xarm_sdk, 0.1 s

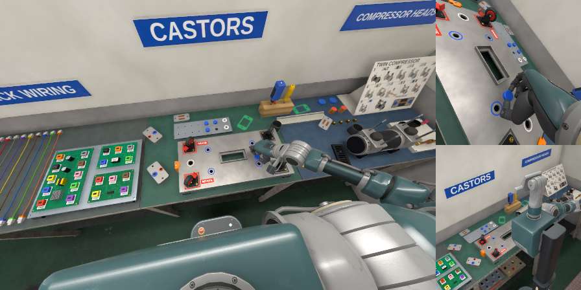R 387 -249 76, 3 2 -100, 86 50 3, 11, tips 17 28 106, 18 65 108, 6 44 69, -10 41 61, -21 40 55. Base. Head -10 60. Camera 126 -7 717, 49 -9 -87, -17 -98 0
arm.set_servo_cartesian([386.6, -249.0, 75.9, 178.1, 0.1, 120.2])
arm.set_gripper_position(101)
arm.move_thumb(17.2, 27.7, 106.1)
arm.move_index(17.5, 64.6, 107.7)
arm.move_middle(6.1, 43.6, 68.6)
arm.move_ring(-9.8, 40.9, 60.7)
arm.move_little(-21.4, 40.1, 55.0)
base.move(0.0, 0.0, 0.0)
head.move(-10.0, 59.9)

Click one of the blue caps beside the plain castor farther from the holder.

arm.set_servo_cartesian([369.3, -259.6, 60.0, 178.3, 0.0, 119.7])
arm.set_gripper_position(84)
arm.move_thumb(17.2, 27.7, 105.0)
arm.move_index(17.5, 61.8, 106.7)
arm.move_middle(6.1, 43.6, 68.5)
arm.move_ring(-9.9, 41.1, 60.9)
arm.move_little(-20.5, 40.2, 55.7)
head.move(-9.9, 59.8)
